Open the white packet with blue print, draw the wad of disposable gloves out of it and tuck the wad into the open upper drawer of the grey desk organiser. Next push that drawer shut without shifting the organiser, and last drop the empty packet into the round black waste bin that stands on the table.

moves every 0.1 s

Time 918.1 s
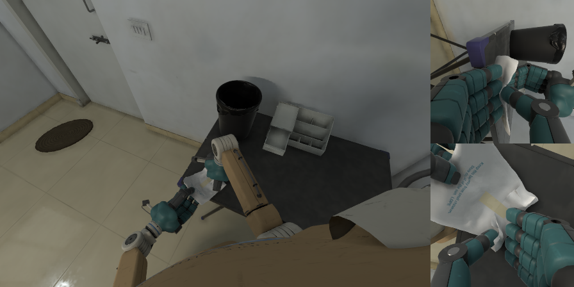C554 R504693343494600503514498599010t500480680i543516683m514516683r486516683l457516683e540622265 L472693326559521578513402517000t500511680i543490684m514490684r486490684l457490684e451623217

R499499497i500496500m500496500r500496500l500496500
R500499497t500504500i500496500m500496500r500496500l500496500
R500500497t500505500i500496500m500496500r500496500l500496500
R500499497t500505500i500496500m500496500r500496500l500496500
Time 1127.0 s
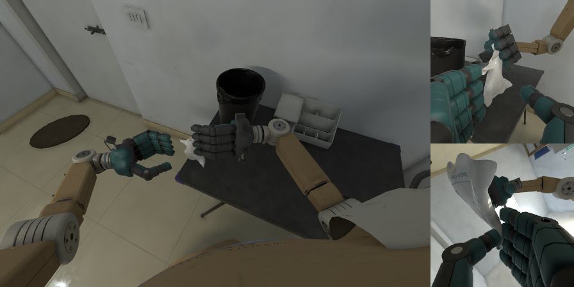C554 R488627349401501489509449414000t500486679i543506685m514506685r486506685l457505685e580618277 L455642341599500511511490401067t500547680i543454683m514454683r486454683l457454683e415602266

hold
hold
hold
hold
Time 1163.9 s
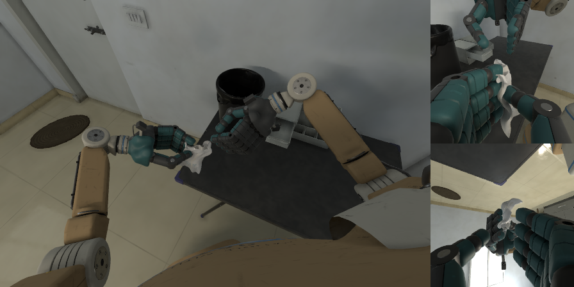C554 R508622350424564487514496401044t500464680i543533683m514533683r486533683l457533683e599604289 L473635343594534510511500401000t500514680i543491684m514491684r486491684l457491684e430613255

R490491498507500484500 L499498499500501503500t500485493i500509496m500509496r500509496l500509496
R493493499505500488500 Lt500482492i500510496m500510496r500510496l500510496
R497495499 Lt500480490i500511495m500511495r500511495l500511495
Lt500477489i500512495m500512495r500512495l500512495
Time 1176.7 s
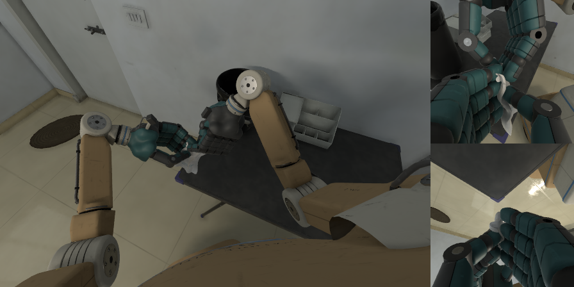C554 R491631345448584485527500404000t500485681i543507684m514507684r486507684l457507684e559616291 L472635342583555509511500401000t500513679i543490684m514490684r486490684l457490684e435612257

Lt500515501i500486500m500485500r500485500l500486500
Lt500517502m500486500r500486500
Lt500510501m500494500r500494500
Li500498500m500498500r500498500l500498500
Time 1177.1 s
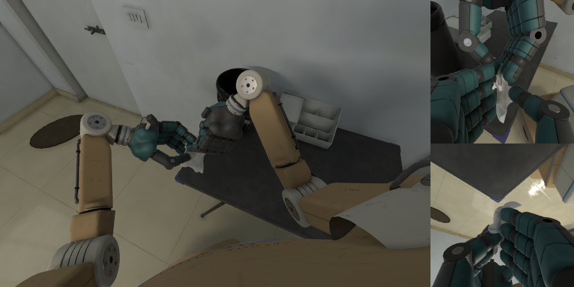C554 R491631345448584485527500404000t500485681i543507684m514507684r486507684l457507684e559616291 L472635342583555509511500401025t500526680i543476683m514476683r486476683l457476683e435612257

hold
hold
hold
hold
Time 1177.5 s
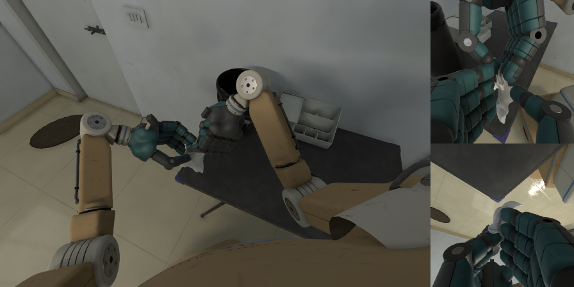C554 R491631345448584485527500404000t500485681i543507684m514507684r486507684l457507684e559616291 L472635342583555509511500401026t500528680i543476683m514476683r486476683l457476683e435612257

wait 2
L500499499
hold
Lt500501500i500498500m500498500r500498500l500498500
L498498498t500507500i500493500m500493500r500493500l500493500
L495497497t500508500i500491500m500491500r500491500l500491500
L491496497i500493500m500493500r500493500l500493500
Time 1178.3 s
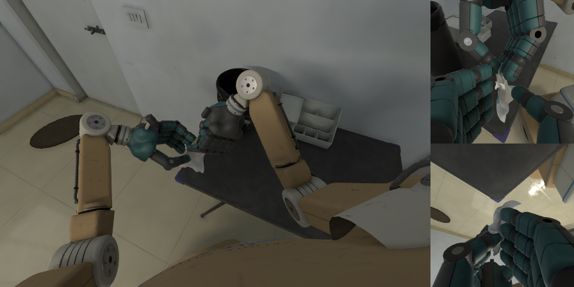C554 R491631345448584485527500404000t500485681i543507684m514507684r486507684l457507684e559616291 L471635342583555509511500401036t500532680i543470684m514470684r486470684l457470684e434612257

L488496497t500505500
L487496498
L487496497500500499500
L487497497501500498500t500504500i500497500m500497500r500497500l500497500
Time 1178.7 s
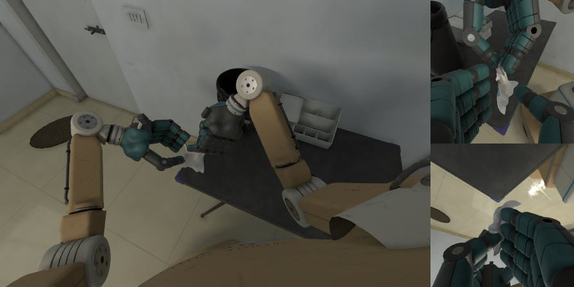C554 R491631345448584485527500404000t500485681i543507684m514507684r486507684l457507684e559616291 L466634342583555509511500401043t500536680i543467684m514467684r486467684l457467684e430612256

L488499497501500496500
L488501496500500494500
L487501496501500493500
L487502497501500492500
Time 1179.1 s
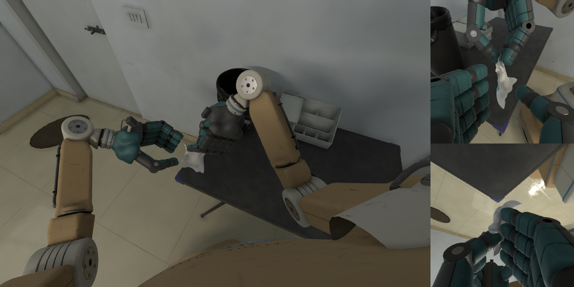C554 R491631345448584485527500404000t500485681i543507684m514507684r486507684l457507684e559616291 L461634341587548509511500401049t500539680i543464684m514464684r486464684l457464684e424612255

L487503497501500490500
L487503496501500490500
L488504496501500490500
L492502497501500493500
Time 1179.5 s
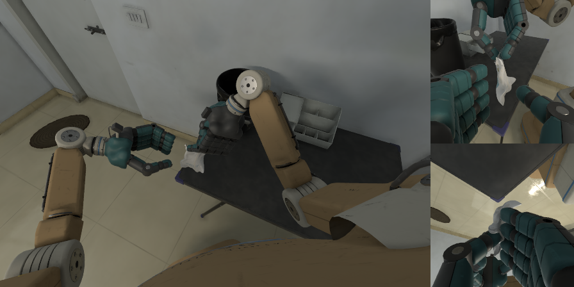C554 R491631345448584485527500404000t500485681i543507684m514507684r486507684l457507684e560616291 L456636340593534510510500401049t500539680i543464684m514464684r486464684l457464684e418610254

hold
R500498499
hold
hold
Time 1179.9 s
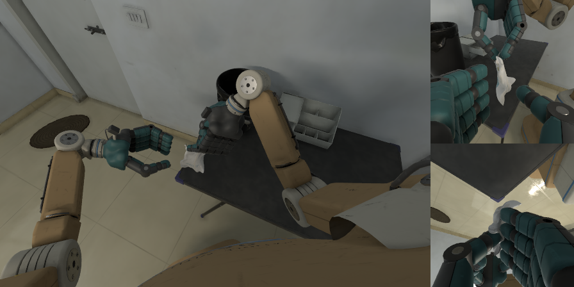C554 R491631345448584485527500404000t500485681i543507684m514507684r486507684l457507684e559616291 L455636340594532510510500401049t500539680i543464684m514464684r486464684l457464684e417610254

hold
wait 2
L501499499
L502499499
hold
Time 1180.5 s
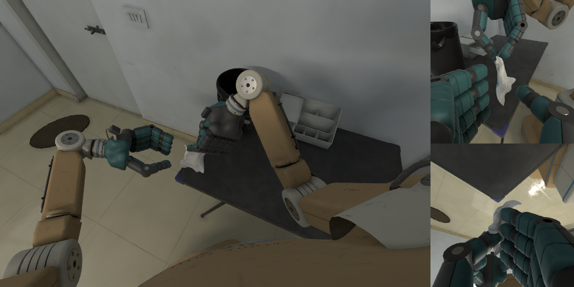C554 R491631345448584485527500404000t500485681i543507684m514507684r486507684l457507684e559616291 L455636340594532510510500401049t500539680i543464684m514464684r486464684l457464684e417610254

hold
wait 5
L501508498500499499500t500499500i500502500m500502500r500502500l500502500
L501517498i500501500m500501500r500501500l500501500
L502521498500499499500t500493498i500503499m500503499r500503499l500503499
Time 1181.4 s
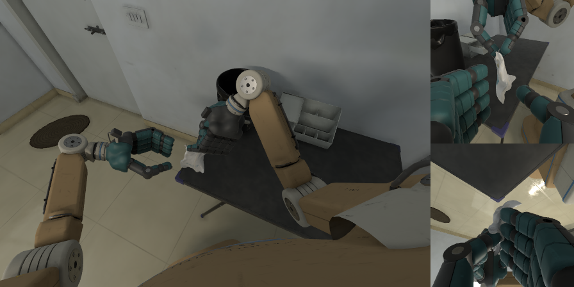C554 R491631345448584485527500404000t500485681i543507684m514507684r486507684l457507684e559616291 L455640340595531510511500401048t500539680i543465684m514465684r486465684l457465684e418610254

L502520499501499499500t500498500i500502500m500502500r500502500l500502500
L502520499500498499500t500497500
L502519499t500489498i500505499m500505499r500505499l500505499
L503518499500499500500t500499500i500501500m500501500r500501500l500501500
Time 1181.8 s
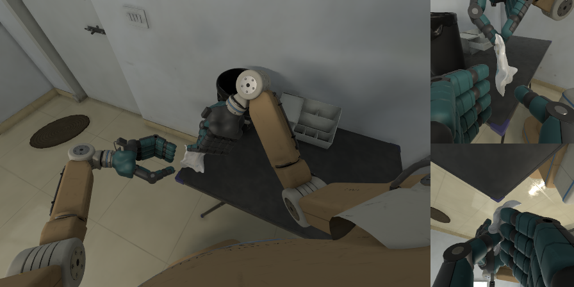C554 R491631345448584485527500404000t500485681i543507684m514507684r486507684l457507684e559616291 L456650340595529512513500401042t500535680i543467683m514467683r486467683l457467683e419610255

L504515499501499500500t500493498i500504499m500504499r500504499l500504499
L506513499t500501502i500501501m500501501r500501501l500501501
L507510499500499500500t500498500i500501500m500501500r500501500l500501500
L507507500t500492499i500503500m500503500r500503500l500503500
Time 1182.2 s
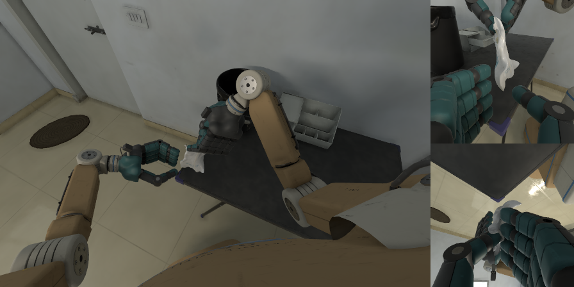C554 R491631345448584485527500404000t500485681i543507684m514507684r486507684l457507684e559616291 L459656340595528513514500401036t500532680i543470683m514470683r486470683l457470683e420610257

L507506500t500499500i500501500m500501500r500501500l500501500
L508504500t500502501
L509503500
L509502500
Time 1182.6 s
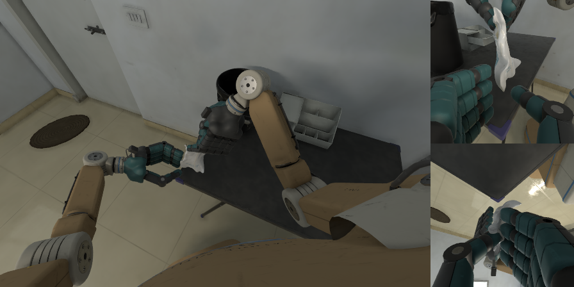C554 R491631345448584485527500404000t500485681i543507684m514507684r486507684l457507684e559616291 L462659341595528513514500401033t500530680i543471683m514471683r486471683l457471683e422610258

L509502499
hold
L502499498
hold
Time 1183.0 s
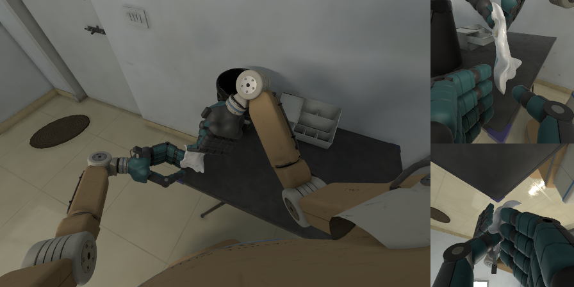C554 R491631345448584485527500404000t500485681i543507684m514507684r486507684l457507684e559616291 L464660341595528514514500401035t500532680i543471683m514471683r486471683l457471683e424610258

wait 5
L501498499t500496500i500503500m500503500r500503500l500503500
Lt500495500i500504500m500504500r500504500l500504500
L502497498i500504500m500504500r500504500l500504500
Lt500495500i500504500m500504500r500504500l500504500
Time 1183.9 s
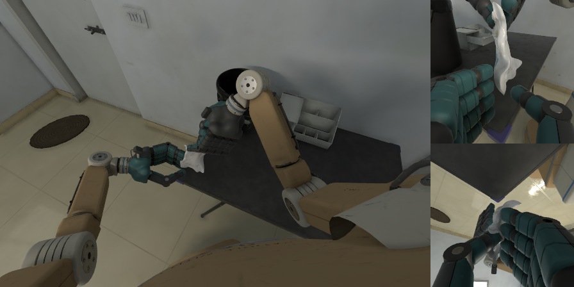C554 R491631345448584485527500404000t500485681i543507684m514507684r486507684l457507684e559616291 L465660341595528514514500401028t500528680i543474683m514474683r486474683l457474683e424610258

L502498498t500495500i500504500m500504500r500504500l500504500
Lt500495500i500504500m500504500r500504500l500504500
L501498499t500495500i500504500m500504500r500504500l500504500
Lt500495500i500504500m500504500r500504500l500504500
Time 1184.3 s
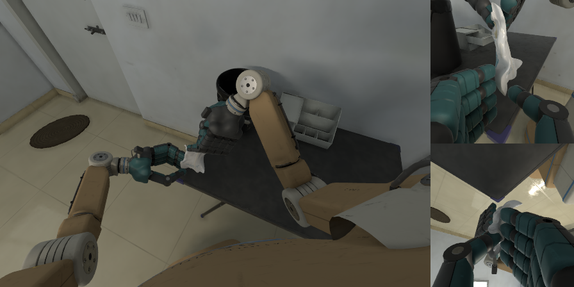C554 R491631345448584485527500404000t500485681i543507684m514507684r486507684l457507684e559616291 L465660341595528514514500401019t500523680i543479683m514479683r486479683l457479683e424610258

Lt500495500i500504500m500504500r500504500l500504500
Lt500495500i500504500m500504500r500504500l500504500
Lt500495500i500504500m500504500r500504500l500504500
Lt500495500i500504500m500504500r500504500l500504500
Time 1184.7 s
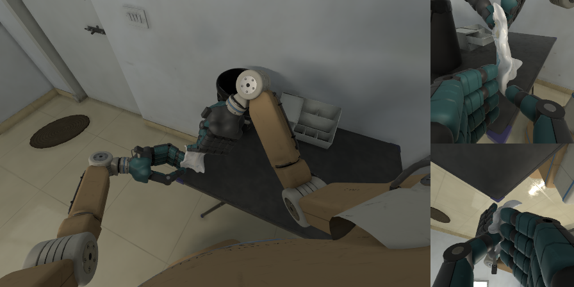C554 R491631345448584485527500404000t500485681i543507684m514507684r486507684l457507684e559616291 L465660341595528514514500401010t500519680i543483683m514483683r486483683l457483683e424610258

Lt500495500i500504500m500504500r500504500l500504500
Lt500495500i500504500m500504500r500504500l500504500
Lt500495500i500504500m500504500r500504500l500504500
Lt500495500i500504500m500504500r500504500l500504500
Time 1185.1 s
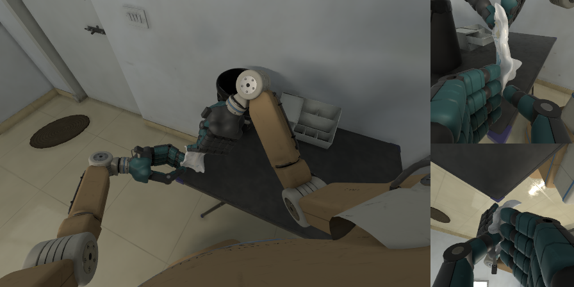C554 R491631345448584485527500404000t500485681i543507684m514507684r486507684l457507684e559616291 L465660341595528514514500401000t500514681i543488683m514488683r486488683l457488683e424610258

Lt500495500i500505500m500505500r500505500l500505500
Lt500494500i500505500m500505500r500505500l500505500
Lt500499500i500505500m500500499r500505500l500505500
Li500506499m500499499r500506499l500506499
Lt500492496i500504498m500504498r500504498l500504498
Lt500481492i500508497m500508497r500508497l500508497
Lt500472486i500511495m500511495r500511495l500511495
Lt500470483i500513494m500513494r500513494l500513494
hold
Lt500471484
hold
Ll500512495
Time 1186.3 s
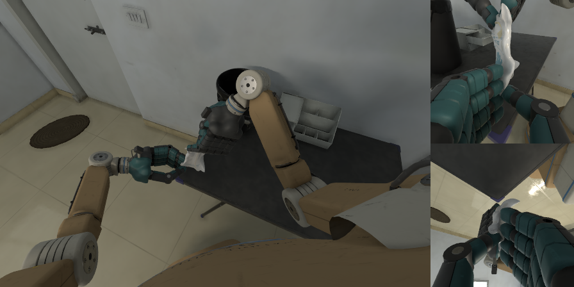C554 R491631345448584485527500404000t500485681i543507684m514507684r486507684l457507684e559616291 L465660341595528514514500401000t500512681i543492684m514491684r486492684l457492684e424610258

R502496499500500501500
R504494500
R505494500500500502500
R504493500
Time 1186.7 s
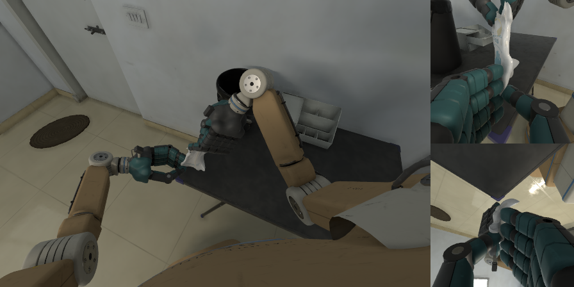C554 R492630345446583485527500404000t500485681i543507684m514507684r486507684l457507684e562616292 L465660341595528514514500401000t500512681i543492684m514491684r486492684l457492684e424610258

R503495500
hold
R501498499
hold
hold
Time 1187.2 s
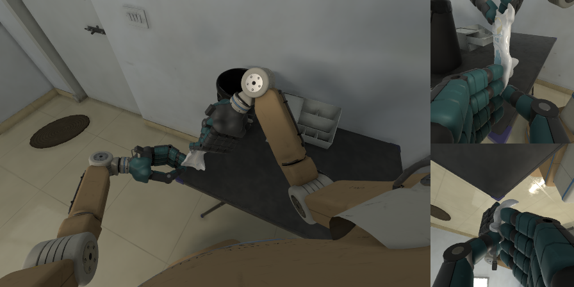C554 R493629345446583485527500404000t500485681i543507684m514507684r486507684l457507684e563615292 L465660341595528514514500401000t500512681i543492684m514491684r486492684l457492684e424610258

hold
R502495499499501501500
R504493500499501502500
R505492501500500502500
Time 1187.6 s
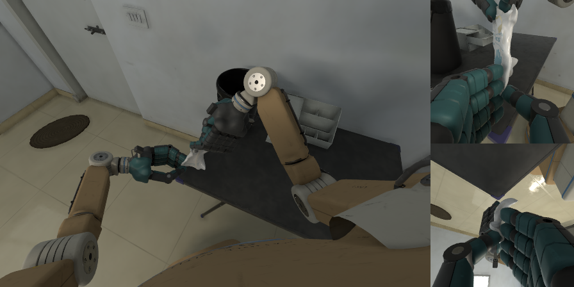C554 R493628346444582484526500404000t500485681i543507684m514507684r486507684l457507684e565615293 L465660341595528514514500401000t500512681i543492684m514491684r486492684l457492684e424610258

R505493500500500502500
R503494499
R502496499
hold
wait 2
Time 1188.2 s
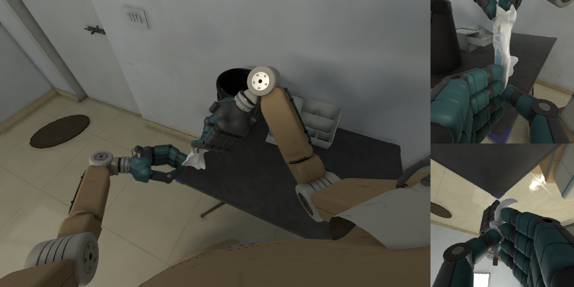C554 R494627346443581484526500404000t500485681i543507684m514507684r486507684l457507684e568614294 L465660341595528514514500401000t500512681i543492684m514491684r486492684l457492684e424610258

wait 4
R503495500
R504493501500500501500
R505492501
R505492500500500501500
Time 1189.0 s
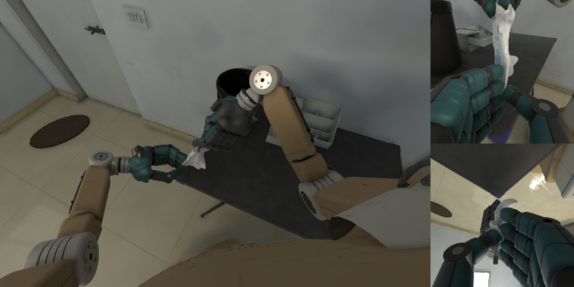C554 R495626346442580484526500404000t500485681i543507684m514507684r486507684l457507684e570613294 L466659341595528514514500401000t500512681i543492684m514491684r486492684l457492684e424610258

R503493500500500501500
hold
R501496499
hold
hold
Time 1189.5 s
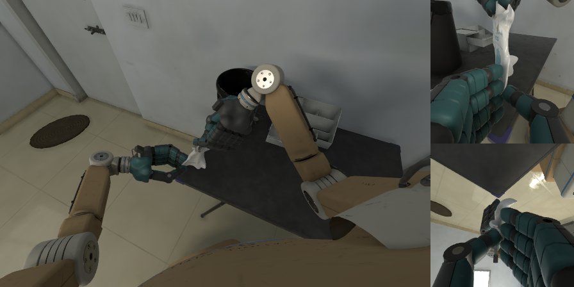C554 R496626346442580484526500404000t500485681i543507684m514507684r486507684l457507684e572613295 L466659341595528514514500401000t500512681i543492684m514491684r486492684l457492684e425610258

R503494500
R505492500500500501500
R505491501500500502500
R505491501
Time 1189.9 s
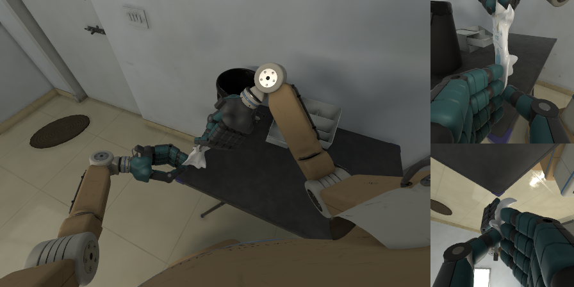C554 R497624347440578483526500403000t500485681i543507684m514507684r486507684l457507684e574612295 L466659341595528514514500401000t500512681i543492684m514491684r486492684l457492684e425610258

R504493500
hold
hold
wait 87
R499497499
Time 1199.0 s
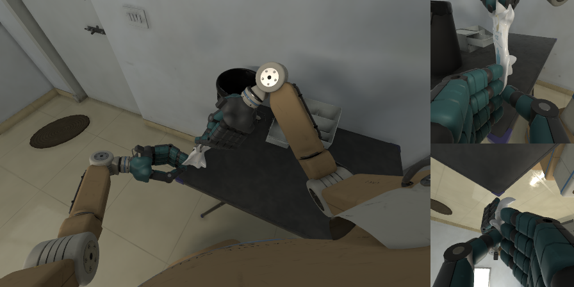C554 R497624347440578483526500403000t500486680i543507684m514507684r486507684l457507684e575612296 L466659341595528514514500401000t500511680i543491684m514491684r486491684l457491684e425610258

R497500498
R496502497
R496502497
R497501498
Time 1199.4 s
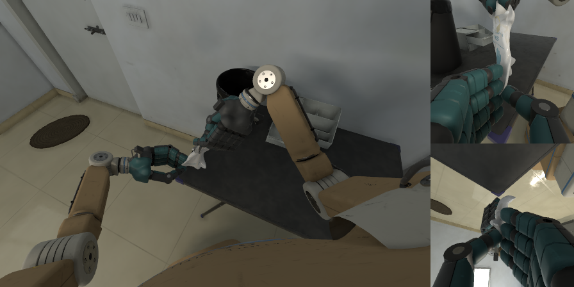C554 R496625346440578484526500404000t500486680i543507684m514507684r486507684l457507684e572613294 L465660341595528514514500401000t500511680i543491684m514491684r486491684l457491684e424610258

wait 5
L500498498
hold
Lt500477488i500510495m500510495r500510495l500510495
Lt500493495i500500498m500500498r500500498l500500498
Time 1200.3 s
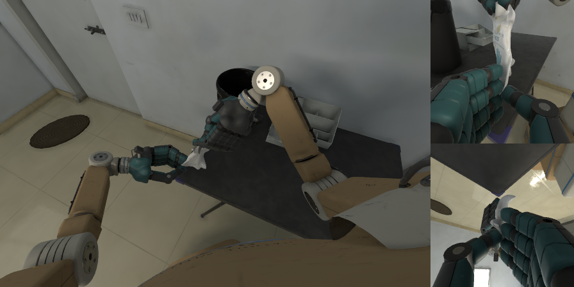C554 R495626346440579484526500404000t500486680i543507684m514507684r486507684l457507684e572613294 L465660341595529514514500401000t500511680i543490684m514490684r486491684l457491684e424610258

Lt500509499i500490499m500490499r500490499l500490499
Lt500514501i500488500m500488500r500488500l500488500
Lt500517501i500490500m500488500r500490500l500490500
Lt500511501m500493500
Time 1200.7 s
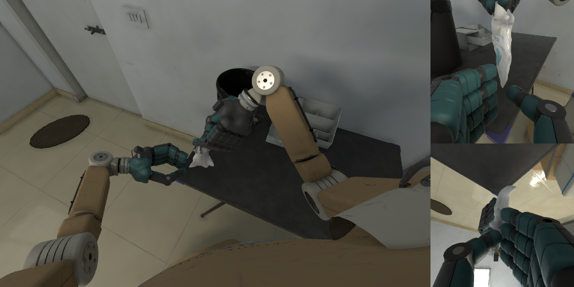C554 R495626346440579484526500404000t500487680i543507684m514507684r486507684l457507684e572613294 L465660341595529514514500401018t500523680i543479684m514479684r486479684l457479684e424610258

Lt500505500m500498500
hold
hold
hold
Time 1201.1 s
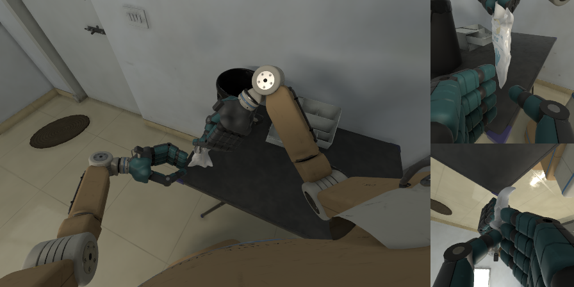C554 R495626346440579484526500404000t500487680i543507684m514507684r486507684l457507684e572613294 L465660341595529514514500401022t500525680i543478684m514478684r486478684l457478684e424610258

hold
hold
hold
Lt500501500i500499500m500499500r500499500l500499500
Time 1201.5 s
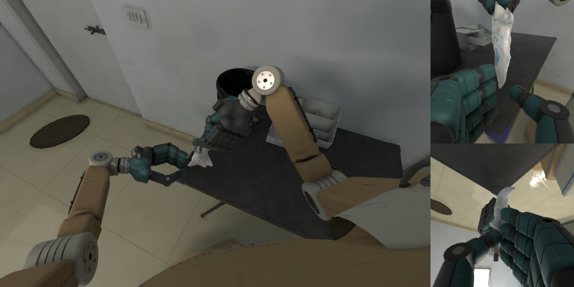C554 R495626346440579484526500404000t500487680i543507684m514507684r486507684l457507684e572613294 L465660341595529514514500401022t500525680i543478684m514478684r486478684l457478684e424610258

L498497498t500507500i500494500m500494500r500494500l500494500
L495496497t500509500i500491500m500491500r500491500l500491500
L490495497
L487495497
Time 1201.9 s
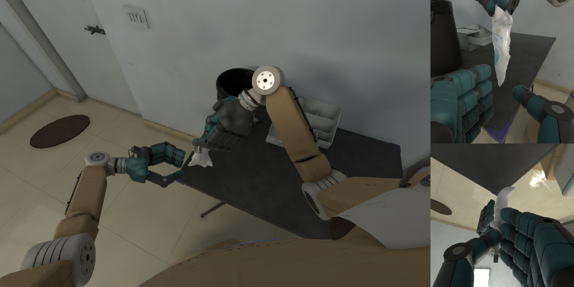C554 R495626346440579484526500404000t500487680i543507684m514507684r486507684l457507684e572613294 L462659340595528514514500401037t500532680i543470684m514470684r486470684l457470684e423610257

L486493497
L486492497500500498500t500501500
L488489498501501496500t500503500i500498500m500498500r500498500l500498500
L490488499501501495500
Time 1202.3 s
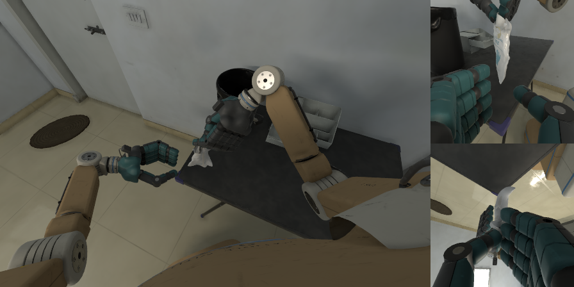C554 R495626346440579484526500404000t500487680i543507684m514507684r486507684l457507684e572613294 L457656340596525513513500401041t500535680i543468684m514468684r486468684l457468684e419609258

L493485501501501494500
L496484502501502493500
L499483502501502493500
L501482502501501494500
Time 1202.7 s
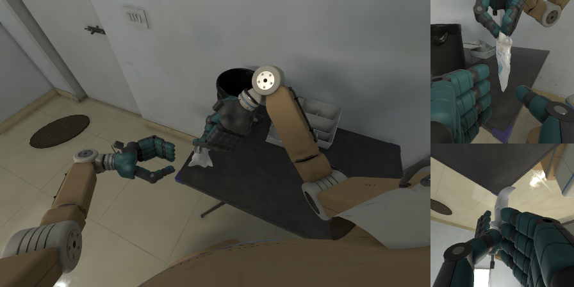C554 R495626346440579484526500403000t500487680i543507684m514507684r486507684l457507684e572613294 L455650341598515511512500401043t500536680i543467684m514467684r486467684l457467684e417605262

L504482501500501496500
L507481502500501497500
L510481502
L511481502
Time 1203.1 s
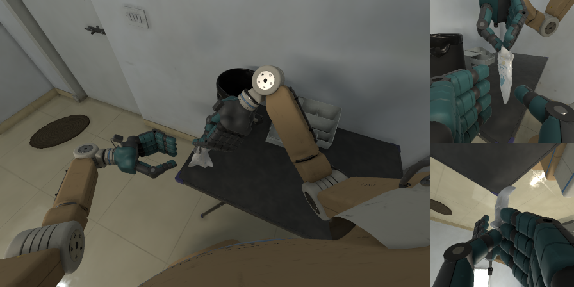C554 R495626346440579484526500404000t500487680i543507684m514507684r486507684l457507684e572613294 L459642343599512510511500401043t500536680i543467684m514467684r486467684l457467684e418606262

L512482502
L512483501
L509487500
hold
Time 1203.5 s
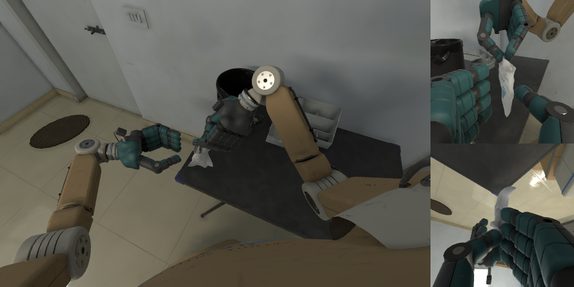C554 R495626346440579484526500404000t500487680i543507684m514507684r486507684l457507684e572613294 L463637344599512511511500401043t500536680i543467684m514467684r486467684l457467684e420608260

hold
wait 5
L499498498
hold
hold
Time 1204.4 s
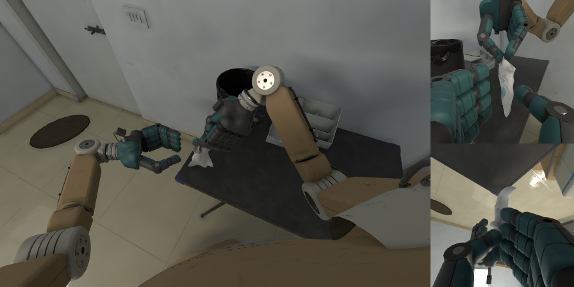C554 R495626346440579484526500404000t500487680i543507684m514507684r486507684l457507684e572613294 L463637344599512510511500401043t500536680i543467684m514467684r486467684l457467684e421608260

Li500501500m500501500r500501500l500501500
R500498498499500504500 L501496497500500499500t500499500
R500498498498501509500 L503495496499499498500
R501498499497501512500 L504495495498499498500
